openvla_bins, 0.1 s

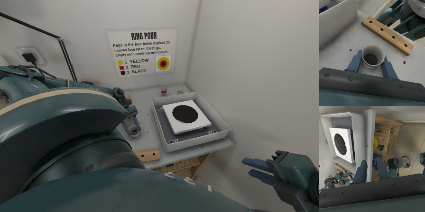R 262 175 302, -18 21 96, 46 88 -11, 26. L -127 127 537, 45 89 -7, -81 38 -44, 45. Base. Head 47 42. Camera 489, 0 -74 -67

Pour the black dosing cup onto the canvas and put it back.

128 128 128 128 128 128 59 128 116 118 128 128 128 99 128 128 128 128 128
